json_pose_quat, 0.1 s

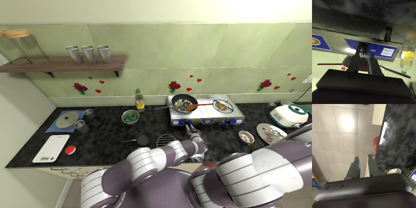R 154 -527 220, 3 -10 -99, 96 28 0, 26. L 483 -274 128, 92 3 -40, -3 100 1, 27. Base. Head 0 46. Camera 22 -4 870, 70 0 -72, 0 -100 0
{"right": {"position": [0.154, -0.527, 0.220], "rotation": [0.043, 0.601, 0.798, -0.030], "gripper": 0.026}, "left": {"position": [0.483, -0.274, 0.128], "rotation": [0.550, -0.009, 0.835, 0.011], "gripper": 0.027}, "base": [0.000, 0.000, 0.000], "head": [-0.001, 0.798]}

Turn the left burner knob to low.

{"right": {"position": [0.155, -0.527, 0.220]}, "left": {"position": [0.494, -0.276, 0.122], "rotation": [0.550, -0.006, 0.835, 0.008]}, "head": [-0.003, 0.798]}
